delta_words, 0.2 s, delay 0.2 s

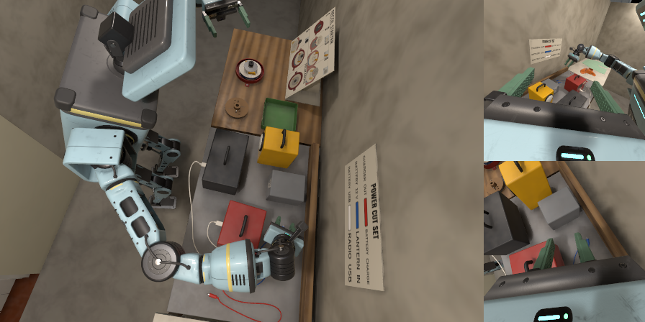R 245 864 131, 29 75 59, 90 -1 -43, 40. L 33 621 732, 42 8 -90, -91 6 -42, 110. Base. Camera 1912, 10 92 38, 99 -11 0

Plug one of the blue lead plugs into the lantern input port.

R right 1 L right 1 B513510491
